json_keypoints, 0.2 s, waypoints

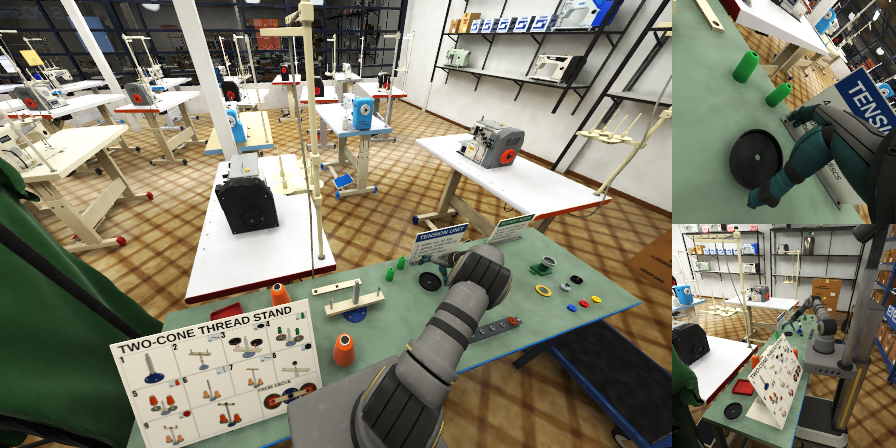R 391 -417 55, 0 0 -100, 98 21 0, 81, tips 13 -19 98, 18 98 99, 3 98 100. Base. Camera 19 127 763, 72 -27 -64, -36 -93 0
{"arm": {"points": [391.2, -417.4, 174.8, 342.0, -427.3, 54.8, 440.4, -406.6, 54.9], "thumb": [13.0, -18.9, 98.4], "index": [17.9, 97.7, 99.1], "middle": [3.3, 97.8, 100.2]}, "base": [0.0, 0.0, 0.000]}

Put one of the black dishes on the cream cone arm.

{"arm": {"points": [391.0, -416.9, 174.4, 341.8, -426.7, 54.3, 440.3, -406.0, 54.4], "thumb": [12.9, -19.1, 98.3], "index": [17.8, 98.3, 99.4], "middle": [3.3, 97.8, 100.0]}}
